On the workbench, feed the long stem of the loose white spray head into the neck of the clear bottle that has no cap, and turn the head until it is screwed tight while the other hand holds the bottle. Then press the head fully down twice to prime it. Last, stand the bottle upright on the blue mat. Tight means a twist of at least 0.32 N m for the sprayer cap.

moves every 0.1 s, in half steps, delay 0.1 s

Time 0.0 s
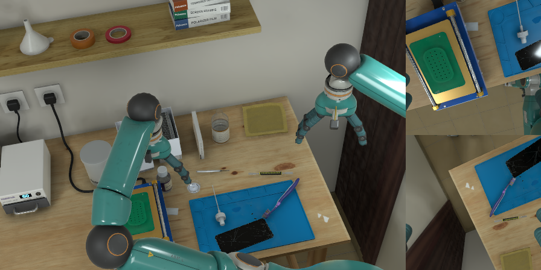C546 R569740473499600500401499515126t500425646i512574647m488574647e628718444 L464760463500600501599500484126t500575645i512426647m488426647e448730396

hold
R499506502 L500506500e498508504
R501522503e502522508 L501520503e495526509
R502544508497500501500e507544517 L500536504e493546512
R504566518495500502500e509560525 L500548504498500499500e494556511
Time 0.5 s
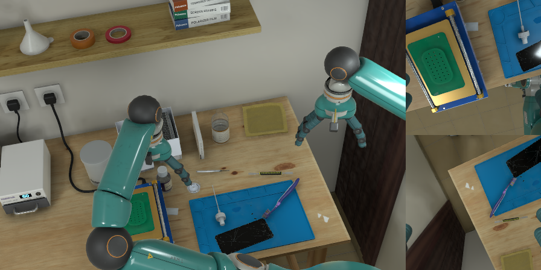C546 R569743473499600500401499515126t500425646i512574647m488574647e628720444 L464763463500600501599500484126t500575645i512426647m488426647e448733397

R505580525493500501500e508570532 L501556503e496558507
R503574524493500501500e506566528 L500550500e498556504
R503564520495500502500e503560524 L501542498e500552504
R501560519495500502500e504560522 L501540498e500552504
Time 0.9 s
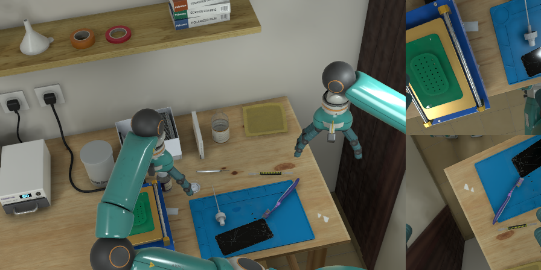C546 R570760478498600495401499515126t500425646i512574647m488574647e630734450 L464775464500600500599500484126t500575645i512426647m488426647e447745399

R503560520e503560524 L499538497e500552504
R503548515496500500500e498552517 L499528497502500501500e501550507
R502524505e496530507 L500510496e501538507
hold
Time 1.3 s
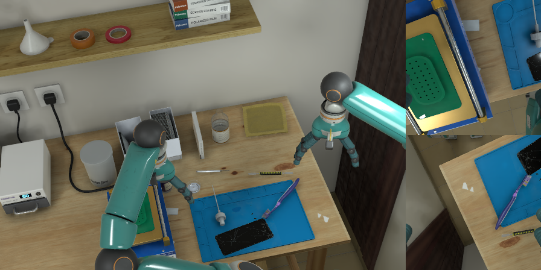C546 R571771482498600492401499515126t500425646i512574647m488574647e631746455 L464782463500600501599500484126t500575645i512426647m488426647e447757399

hold
hold
hold
hold
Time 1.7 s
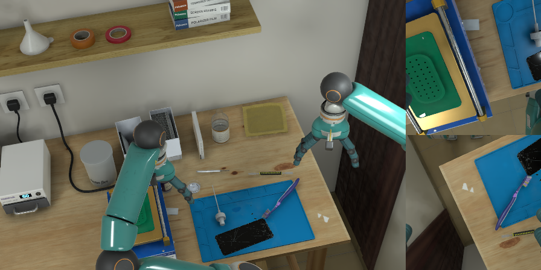C546 R570771481498600492401499515126t500425646i512574647m488574647e630747455 L464781463500600501599500484126t500575645i512426647m488426647e447758400

hold
hold
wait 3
R486512509503506504500t500502500i500498500m500498500 L502502501500498500500t500497500i500503500m500503500
R470524518505514507500t500511500i500489500m500489500 L508502502502496501500t500489500i500511500m500511500
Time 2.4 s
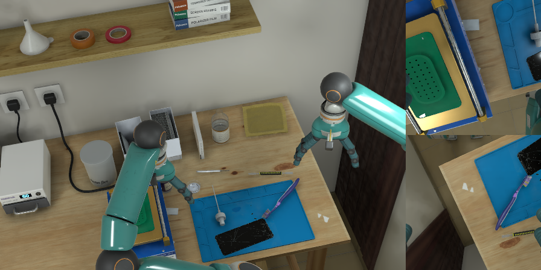C546 R570771482497600492401498516126t500425646i512574647m488574647e630747455 L464781463500600501599500484126t500575645i512426647m488426647e447758400

R455536528505524512500t500512500i500488500m500488500 L514502503503494499500t500488500i500512500m500512500
R445544536507530517500t500511499i500489499m500489499 L520504504503492499500t500489500i500511500m500511500
R441546539508532520500t500508499i500490499m500490499 L530506507504492500500t500492500i500511500m500511500
R439544538508532520500t500506500i500489500m500489500 L538506509504492500500t500494500i500511500m500511500
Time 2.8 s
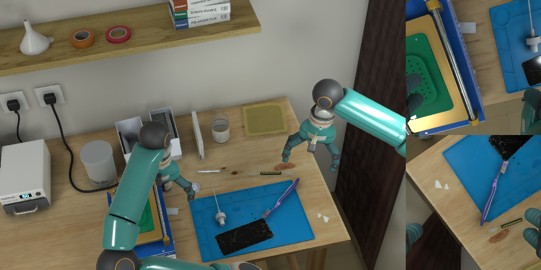C546 R560779488486599498406488533105t500438646i512560647m488560647e628751458 L468782464500600503599501489105t500562646i512439647m488439647e447758400

R442542537508532520500t500506500i500495500m500495500e491534520 L544508510503492499500t500495500i500511500m500511500
R445540536505530521500t500506500i500495500m500495500e490542524 L549510510503492499500t500494500i500511500m500511500e497500523
R446538537505530521500t500503500i500499500m500499500e490544524 L556512514504492500500t500493500i500511500m500511500e491508534
R447536535505532521500t500504501i500491500m500491500 L560514514505490498500t500492500i500511500m500511500e497502532
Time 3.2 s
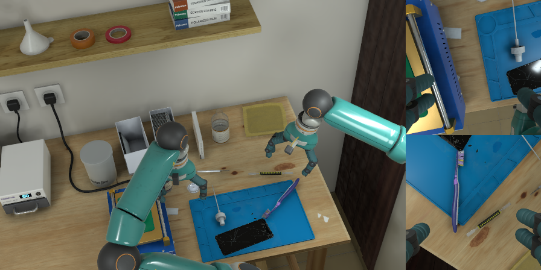C546 R547788497473596507420473553089t500446646i512552647m488552647e626758462 L478784466499600505600501495085t500555646i512453647m488453647e448756402

R450532535504532522500t500499500i500498500m500498500 L559520513504490497500t500492500i500510500m500510500
R454532535504530522500t500503500i500497500m500497500 L555524511503492499500t500491500i500505500m500505500
R456530536503530524500t500516499i500490500m500490500 L549530510503492499500t500491500i500504500m500504500e500502525
R458528532501530523500t500502500i500502500m500502500 L542534506505492498500t500491500e491514529
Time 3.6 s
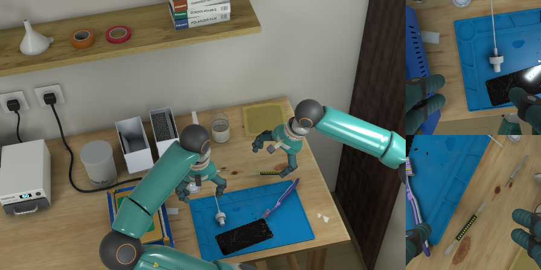C546 R536795505460590517439460569083t500448646i512548647m488548647e624765465 L490789469498600508600501502065t500545646i512462647m488462647e448755409

R458526532501530523500 L536536505505492498500t500499499i500504499m500504499e491514520
R461524531501528523500 L528536503504492500500t500489498i500511498m500511498
R466524530500528525500 L521534502503490499500t500496499i500502499m500502499
R466520530499528527500 L513532500503490499500t500498500i500497500m500497500
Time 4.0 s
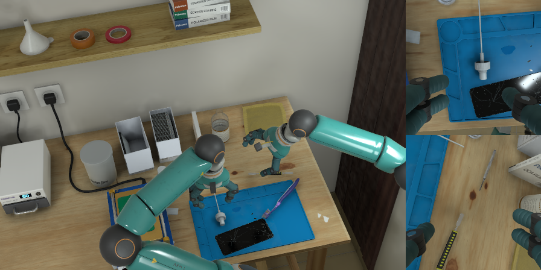C546 R527800512450582527464452580083t500449646i512549647m488549647e623770467 L497796470498599511600501509050t500536645i512469646m488469646e447757413

R469518529499528527500 L508528498504492500500i500494501m500494501e495506497
R472516528499526527500 L505524498504492500500e490512502
R474516527498526526500 L504518500503494499500e490514506
R474514527498526526500 L502512501503496499500e492514507
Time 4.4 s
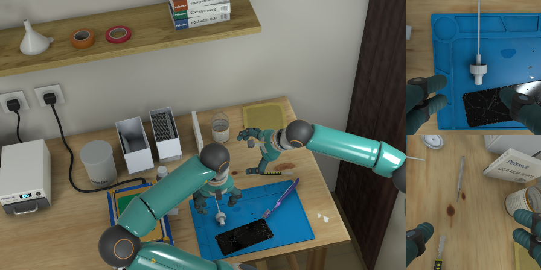C546 R520804519441572538491448585084t500449646i512550647m488550647e623775469 L499802470497599514599501515055t500537645i512464646m488464646e447758413

R478514525497526528500
R481512524497526530500
R483510523497524530500e503512504
R486510522496524529500 L500500500
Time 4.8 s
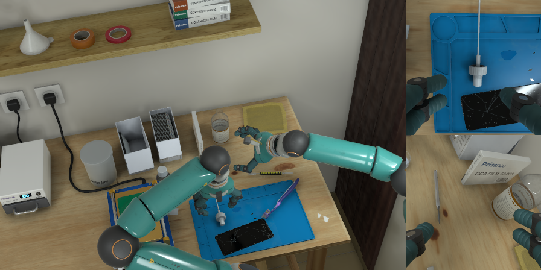C546 R515806524436560548518451585084t500449646i512550647m488550647e622779470 L499803470497599515599500516055t500537645i512464647m488464647e445760414

R487506520496524529500
R490508519496522529500
R494506520497522532500
R495504518497522532500
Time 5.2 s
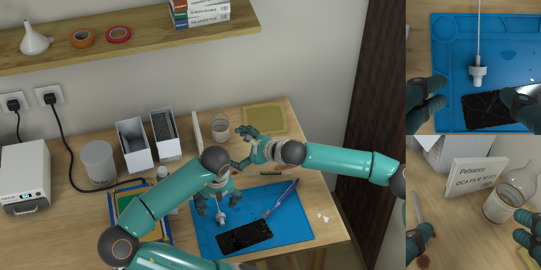C546 R513807529433547557542461582084t500449646i512550647m488550647e622783471 L499803470497599515599500516055t500537645i512464647m488464647e445760414

R498502517497520532500
R499502515497520532500
R502502513496518534500
R505500512496518534500
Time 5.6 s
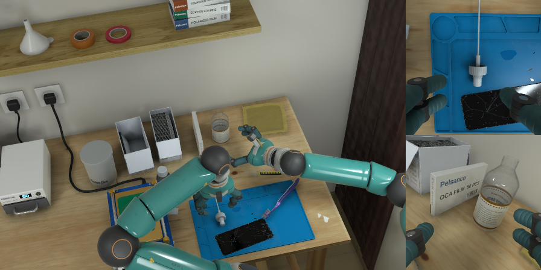C546 R512808532432532566562476575084t500449646i512550647m488550647e623794472 L499803470497599515599500516055t500537645i512464647m488464647e445760414

R510500512496518534500e503564499
R507500508498516533500e498572495
R506500506499512527500e492578489
R507500504499508520500e490568488
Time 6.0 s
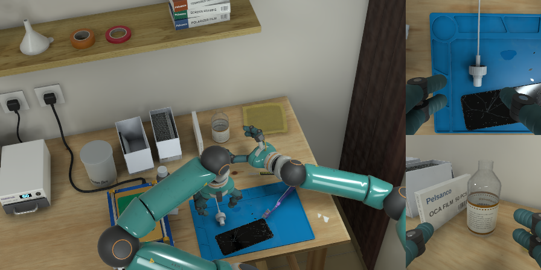C546 R514808535435518574574495567084t500449646i512550647m488550647e623808472 L499803470497599515599500516055t500537645i512464647m488464647e446760414

R505500503499506511500e493540492
hold
hold
hold
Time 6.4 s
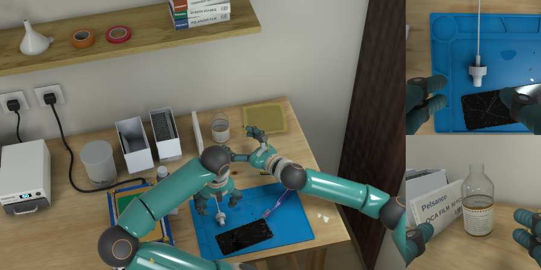C546 R515807536436514576577500564084t500449646i512550647m488550647e622817470 L499803470497599515599500516055t500537645i512464647m488464647e446760414

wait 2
R495502504 L502506501500498500500
R491504513 L501514503
R484506526 L502524505
R481510535t500504500i500496500m500496500 L503532506500498500500
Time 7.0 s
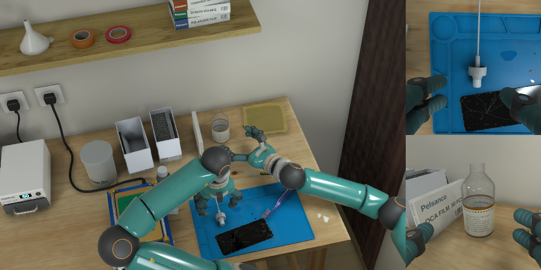C546 R514808537436514576576500564084t500449646i512550647m488550647e620817470 L499805471497599515599500517055t500537645i512464647m488464647e445760414

R476510541t500505500 L505540507500496500500
R472510544t500516499i500488500m500488500 L505544507
R472510540t500501500i500498500m500498500 L505538507500498500500
R475508534t500512499i500489500m500489500 L503532506
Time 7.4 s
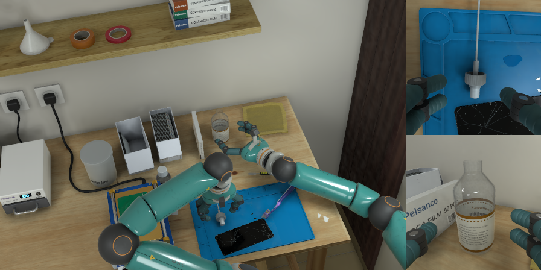C546 R509810545436515576576500564073t500455646i512545647m488545647e612815469 L500813472497599515598500519055t500537645i512464647m488464647e445761416

R479506527t500495500i500503500m500503500e464478492 L501524503
R482504522 L500518500
R487502516t500493500 L500510500
R493502510 L500506500
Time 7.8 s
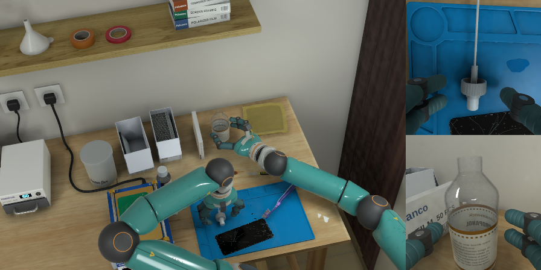C546 R504811552436514576576500564068t500457646i512542647m488542647e604811467 L501818473497599514598500519055t500537645i512464647m488464647e445761417

L500504500
hold
hold
Rt500504500i500496500m500496500 L502500501t500496500i500504500m500504500
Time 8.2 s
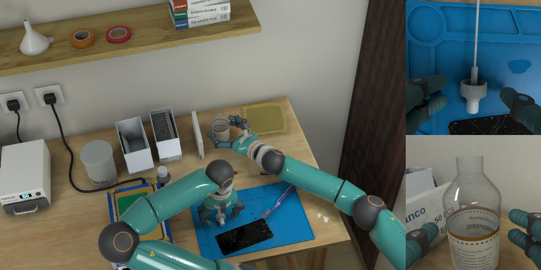C546 R503812553436514576576500564073t500454645i512545647m488545647e602810466 L501819473497599515598500520055t500537645i512464647m488464647e445761417

Ri500497500m500497500 L504502502i500503500m500503500
Rt500513499i500490500m500490500 Lt500488498i500509499m500509499
Rt500505500i500495500m500495500 Lt500495500i500505500m500505500
Rt500505500i500495500m500495500 Lt500496500i500505500m500505500
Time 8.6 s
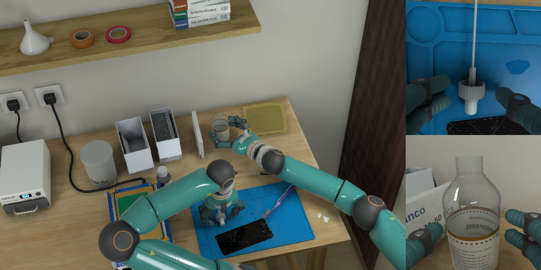C546 R503812553436514576576500564060t500462645i512539647m488539647e602810466 L501820473497599515598500520043t500530645i512470646m488470646e445762418

Rt500505500i500495500m500495500 Lt500497501i500504500m500504500
Rt500505500i500495500m500495500 Li500504500m500504500
Rt500505500i500495500m500495500 Lt500496500i500505500m500505500
Rt500501500i500499500m500499500 Lt500495500i500504500m500504500
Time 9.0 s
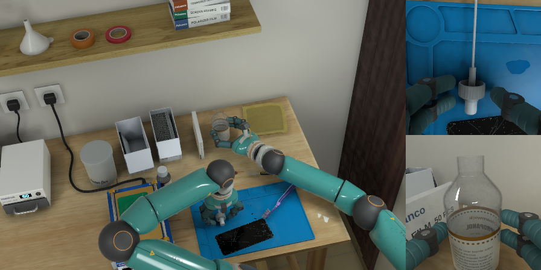C546 R503812553436514576577500564052t500466645i512535647m488535647e602810466 L501820473497599515598500519035t500526645i512474646m488474646e445762418

Rt500512498i500491499m500492499 Li500504500m500504500
Rt500522493i500484496m500484496 Lt500496500i500504500m500504500
Rt500528490i500478494m500478494 Lt500496500i500504500m500504500
Rt500526491 Lt500496500i500504500m500504500
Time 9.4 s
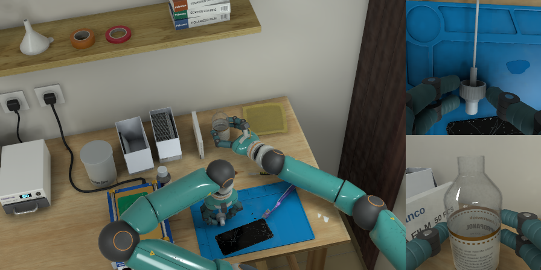C546 R503812553436514576577500564048t500468645i512534647m488533647e602810466 L501820473497599515598500519025t500521645i512478646m488479646e445762418

Rt500527491i500477494m500477494 Lt500501500i500499500m500504500
Lt500501500m500504500
Lm500504500
Lm500504500
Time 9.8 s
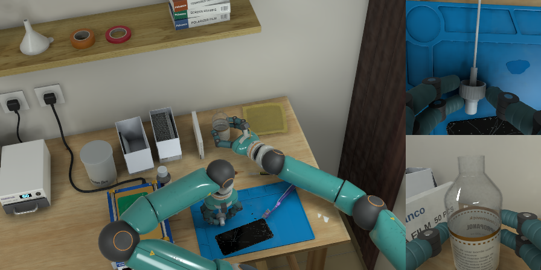C546 R503812553436514576577500564047t500469645i512533646m488533646e602810466 L501819473497599515598500520023t500521646i512478647m488483646e445762418

Lm500504500
Lt500499500i500501500m500501500
Lt500489496i500508497m500507497
Lt500484494i500512497m500510496
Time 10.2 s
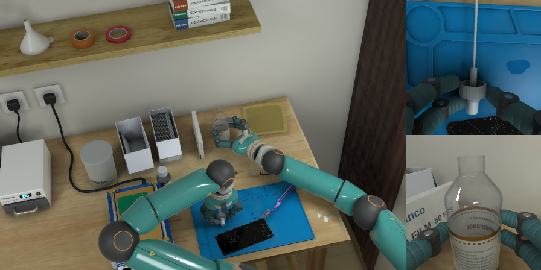C546 R503812553436514576577500564047t500469645i512533646m488533646e602810466 L501820473497599515598500519022t500521646i512478647m488486647e445762418

Lt500487495i500510497m500509496
Lt500486495i500511497m500511496
Lt500483493i500513495m500513494
hold
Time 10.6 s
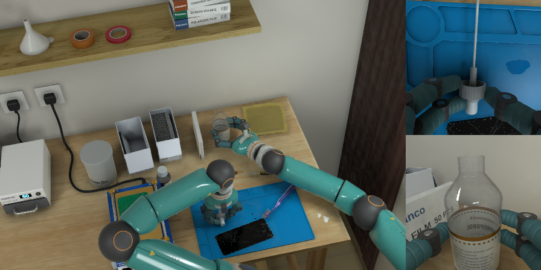C546 R503812553436514576577500564047t500469645i512533646m488533646e602810466 L501820473497599515598500519018t500519645i512480646m488486646e445762418

Li500514495m500514494
Lm500513495
R500496500 L500498500
R500492500 L500494500499498497500
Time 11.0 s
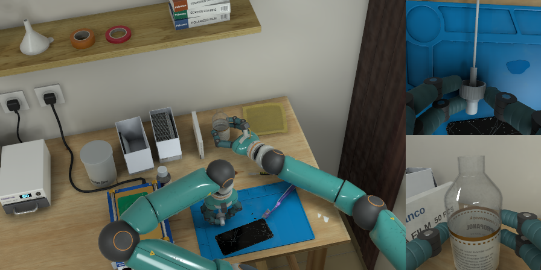C546 R503812553436514576577500564047t500469645i512533646m488533646e602810466 L501820473497599515598500519018t500519645i512480646m488487646e445762418

R500488500 L499486502497494494500
R500488500 L499480502494490490500
R501484498500498500500 L497474501489486483500
R500480496 L496468503485480476500
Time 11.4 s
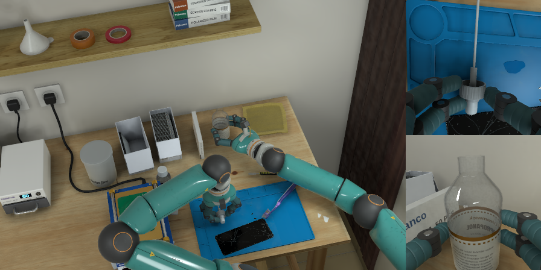C546 R503809553436515576576500565047t500469645i512533646m488533646e602809467 L501816473502599511597495525018t500519645i512480646m488487646e445761417

R500478496500498500500 L497460505484478475500
R501478494500498500500 L499454506484478475500
R504476488500496500500 L501448507484476475500
R505476482 L498444508484476475500
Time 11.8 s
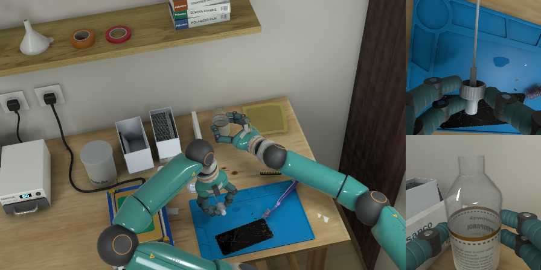C546 R503805552435515574575500566047t500469645i512533646m488533646e603807467 L501807474520598501589482541018t500518645i512480646m488487646e445762416

R505478478500496500500 L500440509484478475500
R504482475500496500500e525490509 L501438512484478475500
R507484470500496500500 L501436512484478475500
R508484464501496498500 L500436513484478475500
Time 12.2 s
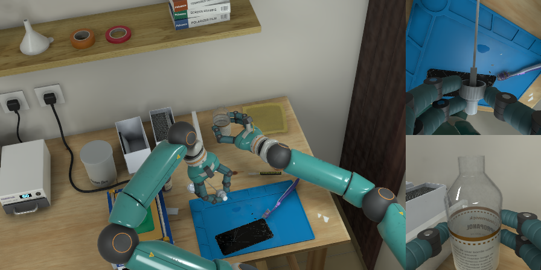C546 R504800546433514573573500568047t500469645i512533646m488533646e608805469 L502794476538592494576472559018t500519645i512480646m488487646e445762417

R508488459500496500500 L501436514484478475500
R508490459500496500500 L503436515484478475500
R511496454498496499500 L501436514485478474500
R511498449498496499500e529508504 L503438515485478474500
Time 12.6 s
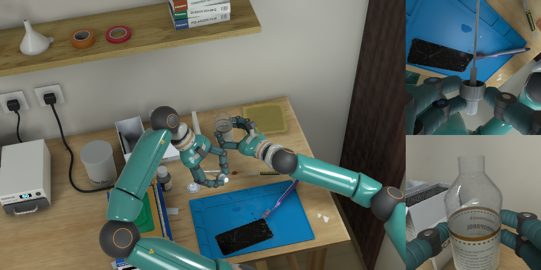C546 R506798538431515571571500570047t500469645i512533646m488533646e614806470 L502779479556582491559467573018t500519645i512480646m488487646e445763421

R509500448500496500500e529508504 L504440518484478475500
R509502448500496500500e526510502 L504442522484478475500
R512504448500496500500e524514501 L506446528485476474500
R510500447500496500500e522512501 L507448529485476474500
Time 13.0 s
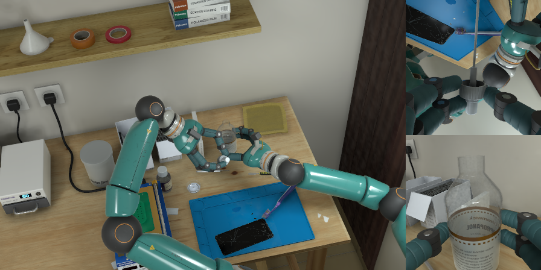C546 R509798526429515569569500572047t500469645i512533646m488533646e620809471 L504766483572569492540468586018t500519645i512480646m488487646e446763425

R511502449500496500500e520510501 L508452532484478475500
R509502453498496499500 L510456537484478475500
R510502456498496499500 L511460540485478474500
R509500457500496500500 L511462540485476474500
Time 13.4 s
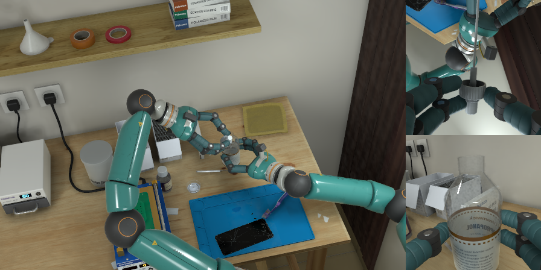C546 R511798515427516566567500574047t500469645i512533646m488533646e625811471 L506755490585553498519473594018t500519645i512480646m488487646e447762428

R506502463500496500500 L511470540485476474500
R506502467500496500500 L512474538485478474500
R506500472500496500500e512498499 L510480532485478474500
R506500476500496500500 L508482527484478475500
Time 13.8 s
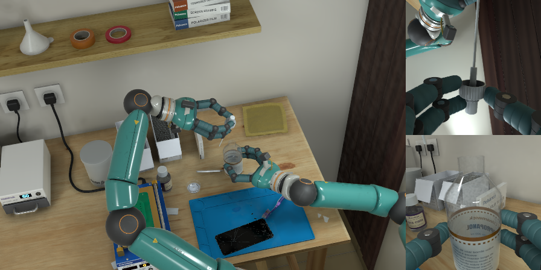C546 R512799507425515564565500576047t500469645i512533646m488533646e627813471 L509748499593536507499483599018t500519645i512480646m488487646e447763429

R504500480501496498500 L507486522484478475500
R503502486 L507490517485478476500
R501502489498498499500 L503492511488482480500
R501500489 L502496505492486485500
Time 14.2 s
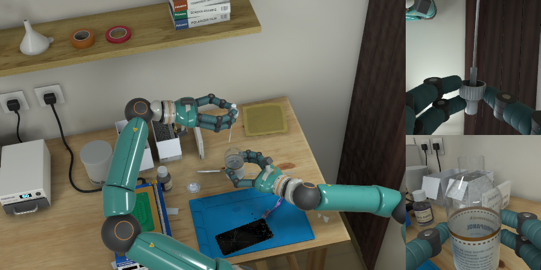C546 R513799503424516563563499577047t500469645i512533646m488533646e629813471 L510745503596521519481497598018t500519645i512480646m488487646e445765426

R501500494500498500500 L501500503496492491500
hold
hold
L500502500
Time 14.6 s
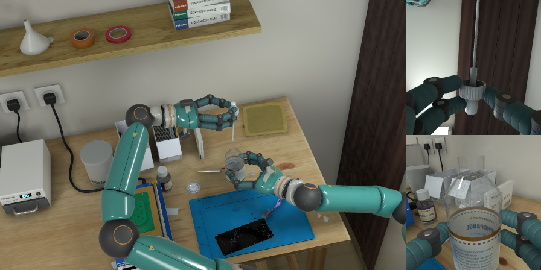C546 R513799502423516562563500578047t500469645i512533646m488533646e629813471 L510744504596516523476501597018t500519645i512480646m488487646e444764422

L498506499500500500500
L499514497499500497500
L497522496
L499528497499500497500
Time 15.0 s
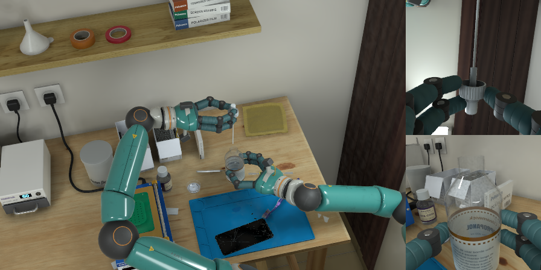C546 R513799502423516562563500578047t500469645i512533646m488533646e629813471 L510747503596515523476502597018t500519645i512480646m488487646e444764421

L499534497
L499544497
L499552497
L501562498
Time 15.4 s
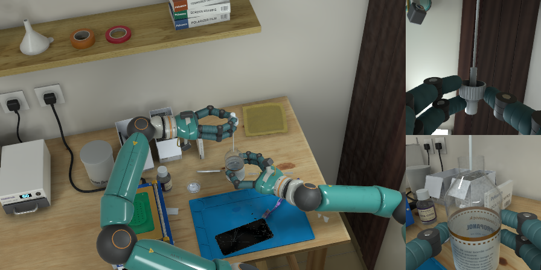C546 R513799502423516562563500578047t500469645i512533646m488533646e629813471 L510755503596514523476502597018t500519645i512480646m488487646e443764418

L501570498
L501572498
L501564498
L501552498
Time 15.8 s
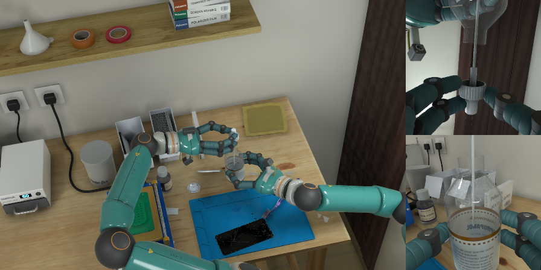C546 R513799502423516562563500578047t500469645i512533646m488533646e629813471 L510769503596513523476502597018t500519645i512480646m488487646e443765416

L501538498
L500524500
L500512500
L500506500
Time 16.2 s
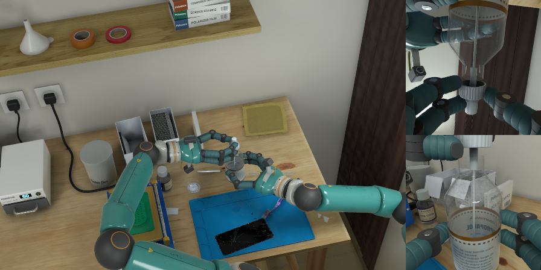C546 R513799502423516562563500578047t500469645i512533646m488533646e629813471 L510777503596513523476502597018t500519645i512480646m488487646e442766416

hold
hold
hold
L498498499503500499500
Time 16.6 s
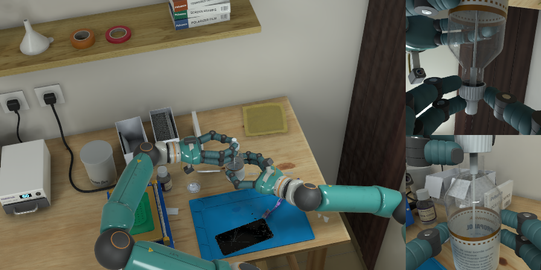C546 R513799502423516562563500578047t500469645i512533646m488533646e629813471 L510777503596513523476502597018t500518645i512480646m488487646e442766416

L497498496
L499502497503500499500
L500506500
L500510500
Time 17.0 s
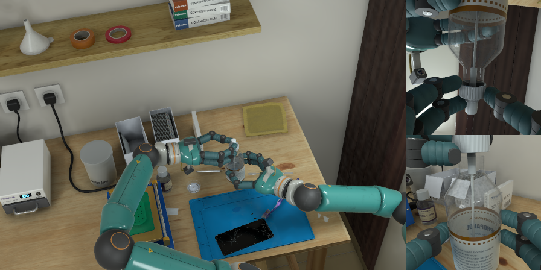C546 R513799502423516562563500578047t500469645i512533646m488533646e629813471 L510777502596513524476501597018t500518645i512480646m488487646e442766415

L500512500
L500510500
L500508500
hold
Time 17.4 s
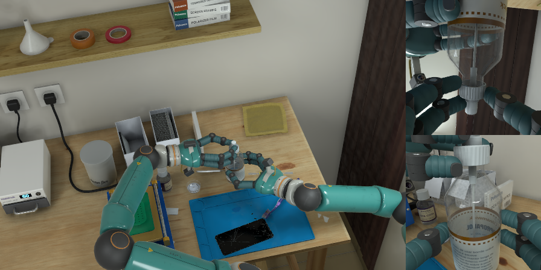C546 R513799502423516562563500578047t500469645i512533646m488533646e629813471 L510780502596512524476501597018t500519645i512480646m488487646e442766416

hold
hold
hold
hold
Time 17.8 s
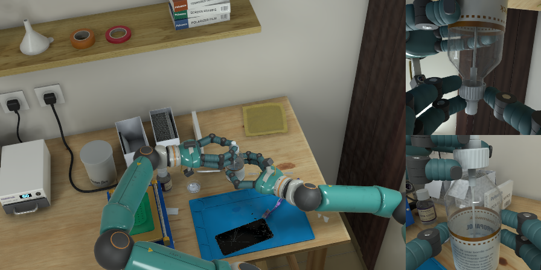C546 R513799502423516562563500578047t500469645i512533646m488533646e629813471 L510780502596512524476501597018t500518645i512480646m488487646e442766416

hold
hold
hold
hold
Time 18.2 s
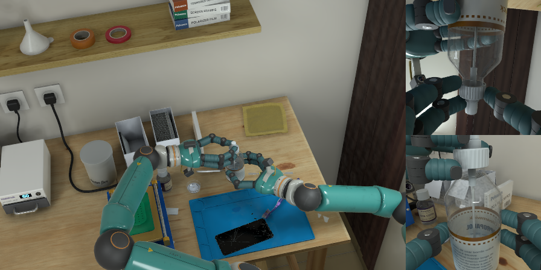C546 R513799502423516562563500578047t500469645i512533646m488533646e629813471 L510780502596512524476501597018t500518645i512480646m488487646e442766416

hold
hold
hold
hold
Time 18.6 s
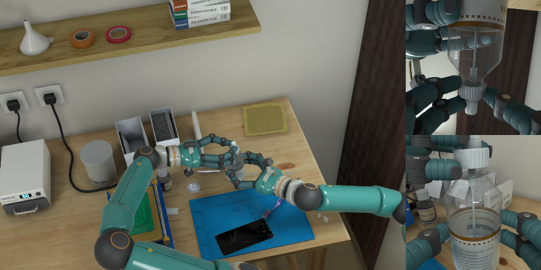C546 R513799502423516562563500578047t500469645i512533646m488533646e629813471 L510780502596512524476501597018t500518645i512480646m488487646e442766416

hold
hold
Lt500491497i500508498m500508497
Lt500499500i500501500m500501500
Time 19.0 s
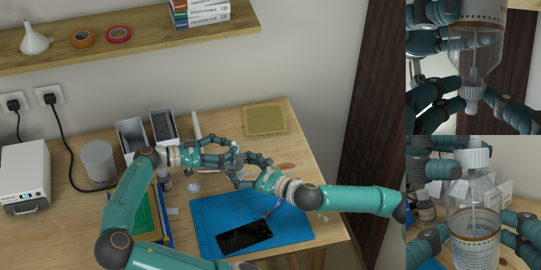C546 R513799502423516562563500578047t500469645i512533646m488533646e629813471 L510780502596512524476501597018t500519645i512480646m488487646e442766416

Lt500501500i500499500m500499500
Lt500502500i500497500m500497500
Lt500503500i500496500m500496500
Lt500507500i500493500m500489500
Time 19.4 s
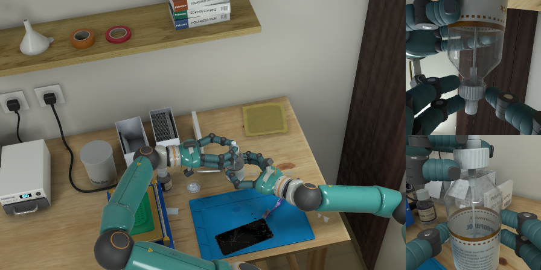C546 R513799502423516562563500578047t500469645i512533646m488533646e629813471 L510780502596512524476501597023t500521645i512478646m488484646e442766416

Lt500508500i500493500m500488500
Li500497500
hold
hold
